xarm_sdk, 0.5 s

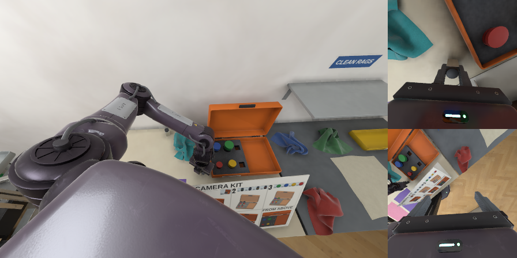R 379 -344 537, 0 0 -100, 0 -100 0, 110. L 324 124 40, 0 0 -100, -2 -100 0, 29. Base. Head 32 54. Camera 117 37 733, 49 30 -81, 52 -85 0
right.set_servo_cartesian([379.3, -344.2, 536.8, -179.9, 0.1, 0.0])
right.set_gripper_position(850)
left.set_servo_cartesian([324.0, 123.8, 40.3, 180.0, 0.2, -1.4])
left.set_gripper_position(222)
base.move(0.0, 0.0, 0.0)
head.move(31.5, 54.4)

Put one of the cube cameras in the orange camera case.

right.set_servo_cartesian([379.1, -344.0, 536.9, -179.9, 0.1, 0.0])
left.set_servo_cartesian([324.8, 124.4, 54.0, 179.9, 0.1, -2.4])
left.set_gripper_position(175)
base.move(0.2, 0.0, 0.0)
head.move(31.4, 54.3)
